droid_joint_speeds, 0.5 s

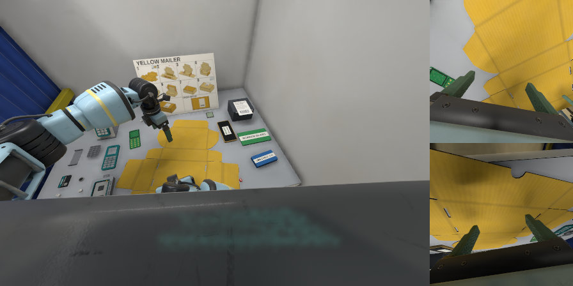R joints 36 -4 -77 103 -2 -96 60, 307 135 890, 53 19 -83, -34 94 0, 99. L joints 80 32 -80 75 -101 88 -4, 529 213 949, -4 -2 -100, -72 -69 4, 110. Torso joints 519. Base. Camera 83 -4 1436, 61 -3 -79, -5 -100 0

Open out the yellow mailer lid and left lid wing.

[0.00, 0.00, 0.00, 0.00, 0.00, 0.00, 0.00, 0.10, -0.06, -0.10, 0.05, -0.28, -0.06, -0.03, 0.95, 0.00, 0.000, 0.000, 0.000, 0.000]
